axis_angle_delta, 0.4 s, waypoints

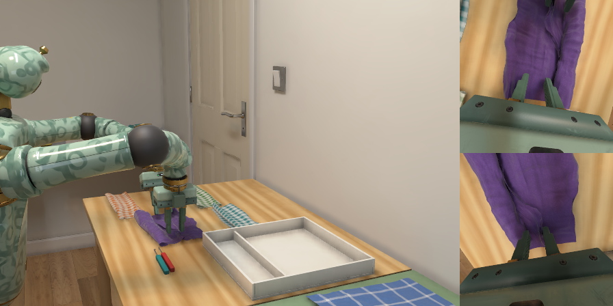R 554 -65 30, -1 8 -100, 100 0 -1, 26. L 564 93 31, 0 -40 -92, -100 0 0, 32. Base. Camera 189 -1307 521, 39 90 -21, 92 -40 -1

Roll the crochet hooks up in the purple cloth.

right position: 0.0 0.1 1.0; rotation: -0.41 -0.77 0.49 0.1
left position: 0.3 0.7 0.0; rotation: -0.98 0.06 0.17 3.0
base: 0.0 0.0 0.0
